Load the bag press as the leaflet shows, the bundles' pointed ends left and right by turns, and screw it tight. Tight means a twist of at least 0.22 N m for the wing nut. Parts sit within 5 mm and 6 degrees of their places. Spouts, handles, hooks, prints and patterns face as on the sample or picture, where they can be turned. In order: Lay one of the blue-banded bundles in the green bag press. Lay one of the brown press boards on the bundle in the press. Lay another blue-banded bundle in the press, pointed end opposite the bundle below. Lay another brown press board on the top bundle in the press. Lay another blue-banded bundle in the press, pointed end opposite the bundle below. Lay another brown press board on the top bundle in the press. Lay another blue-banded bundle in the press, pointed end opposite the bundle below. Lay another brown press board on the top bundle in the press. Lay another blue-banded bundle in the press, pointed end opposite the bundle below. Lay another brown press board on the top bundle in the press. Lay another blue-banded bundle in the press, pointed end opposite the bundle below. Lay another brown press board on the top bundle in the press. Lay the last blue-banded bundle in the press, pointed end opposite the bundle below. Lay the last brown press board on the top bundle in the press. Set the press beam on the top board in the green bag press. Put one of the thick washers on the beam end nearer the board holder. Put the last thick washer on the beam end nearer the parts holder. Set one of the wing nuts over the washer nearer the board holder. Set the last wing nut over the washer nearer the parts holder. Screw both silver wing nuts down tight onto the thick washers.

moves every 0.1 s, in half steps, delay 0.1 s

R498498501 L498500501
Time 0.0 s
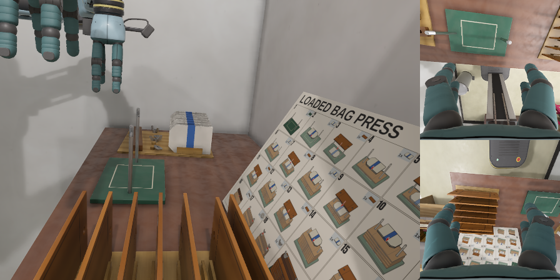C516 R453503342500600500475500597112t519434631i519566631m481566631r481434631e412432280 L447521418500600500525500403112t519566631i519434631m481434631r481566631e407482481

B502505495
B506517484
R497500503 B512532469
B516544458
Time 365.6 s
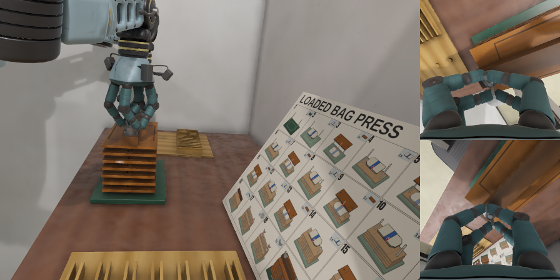C516 R462540409500600499565501576000t518487629i519501628m481514630r481499629e448495334 L455545457500600500475500403000t519502606i519487608m481499606r481514608e407493517

Rm500459469 Lt500492493
Li500519482
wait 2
R499496496502512499500
R499496496502520499500
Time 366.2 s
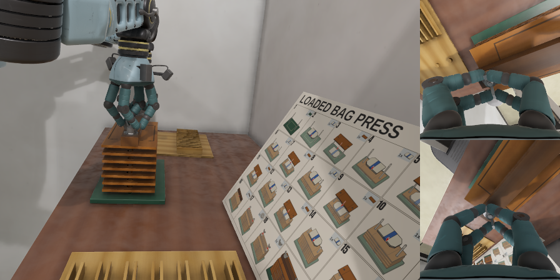C516 R462540409500600499567501575000t518487629i519501628m481514630r481499629e448495334 L455545457500600500475500403000t519502606i519486608m481499606r481514608e407493517

R499496496500520500500
hold
hold
hold
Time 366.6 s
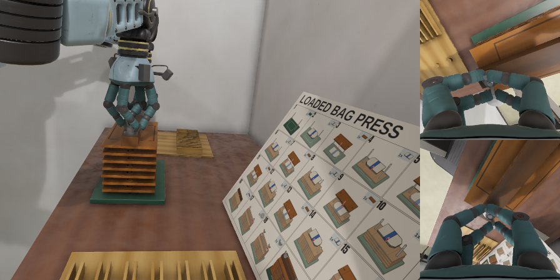C516 R462540409500600499572501569000t518486629i519501628m481515630r481500629e448495334 L455545457500600500475500403000t519502606i519486608m481499606r481514608e407493517

hold
R501496496502496499500t501514494i500481488m500475488r500521486 L497498499500498500500t500496497i500511492m500506495r500488491
R501496496502488499500t500499500i500499500m500500501r500500499 L497498499500492500500t500501500i500501500m500501500r500501500
R501496496500486500500t500498500i500502500m500502500r500498500 L497498497502490499500t500502500i500498500m500498500r500502500
R499496496500490500500t500496500i500504500m500504500r500496500 Lt500504500i500496500m500496500r500504500
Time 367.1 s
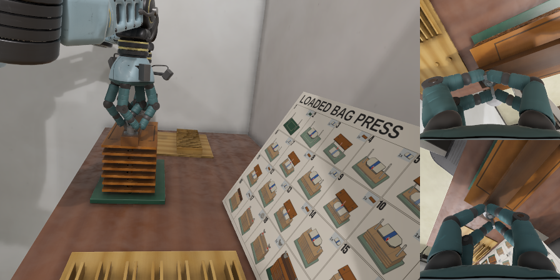C516 R462540409500600500570500572001t518485630i519503629m481516631r481498630e448495334 L455545457500600500479500402001t519503607i519486608m481498606r481515608e407493517

R499494496t500489500i500517500m500511499r500484500 L499496496t500514500i500489500m500485500r500510500
R499488496t500487501i500523501m500513500r500475500 L499488498500500500500t500523501i500484505m500476501r500515505
R497462499t501493501m500508500r500479501 L497462499t500519502i500489504m500479502r500510503
R499434496i500511501m500502501r500488501e507456502 L497432503t500510502i500496501m500488502r500503501
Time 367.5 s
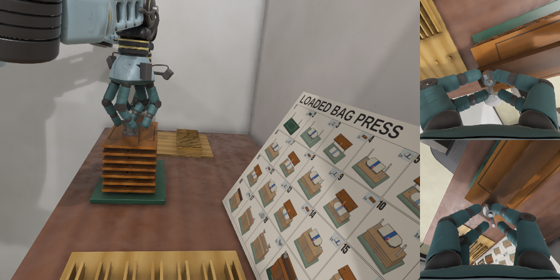C516 R462538408500600500567500574028t518474630i519519630m481526631r481482630e448494334 L455544457500600500480500402029t519520608i519475610m481482607r481525611e407493517

R499408477e506434486 L496408520i500502498r500498498
R501398456e503414461 L494396542m500499501
R502410439m500499500 L493410557
R503434434 L491434559
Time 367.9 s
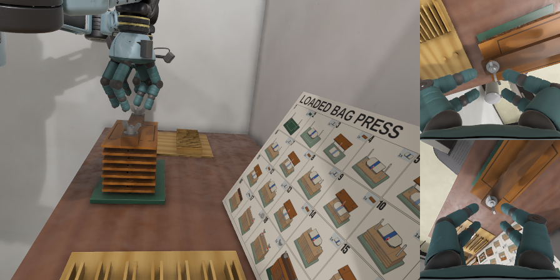C516 R462525405500600500567500574035t519474631i519526630m481526631r481474631e449483330 L454530461500600500480500402035t519525609i519475610m481475609r481526610e404487519

R501462449 L495462544
R501482470 L497482524
hold
hold
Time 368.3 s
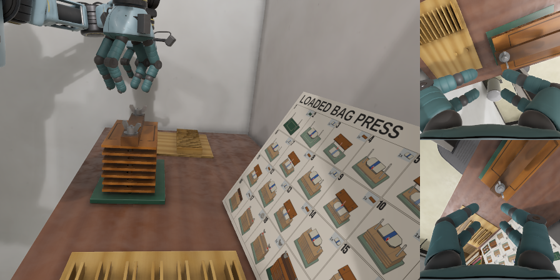C516 R463518398500600500567500574035t519474631i519526631m481526631r481474631e448481324 L454524468500600500480500402034t519525609i519475609m481475609r481525610e401485521

hold
hold
hold
L497498499
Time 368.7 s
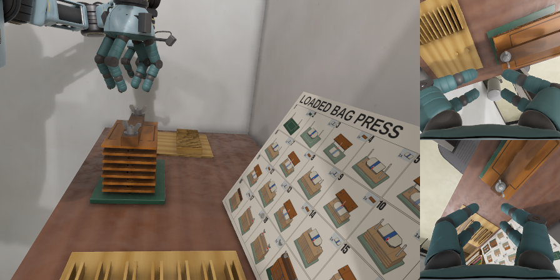C516 R463518397500600500567500574035t519474631i519526631m481526631r481474631e448480325 L454524468500600500480500402034t519525609i519475609m481475609r481525610e401485521

hold
hold
hold
hold
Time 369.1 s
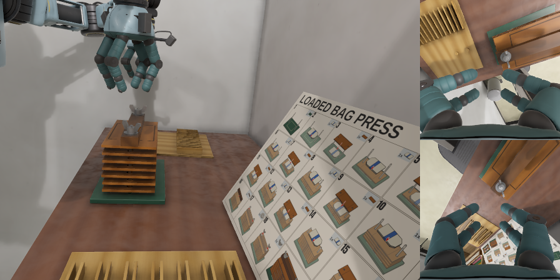C516 R463518397500600500567500574035t519474631i519526631m481526631r481474631e448480325 L454524468500600500480500402034t519525609i519475609m481475609r481525610e401485521

hold
hold
hold
hold
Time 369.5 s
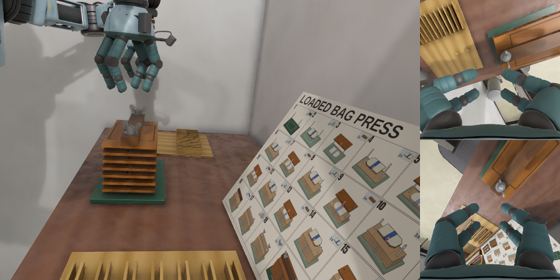C516 R463518397500600500567500574035t519474631i519526631m481526631r481474631e448480325 L454524469500600500480500402034t519525609i519475609m481475609r481525610e401485521

done
